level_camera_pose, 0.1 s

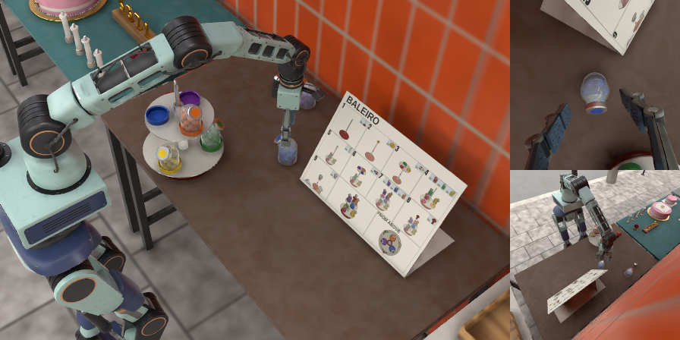R 89 1341 1332, -1 100 0, -17 0 -99, 80. Base. Camera 1463, 0 75 66, 100 0 0
R522835583499600500483500401080 B500500500

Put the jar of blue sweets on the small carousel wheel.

R523843583500600501483501401080
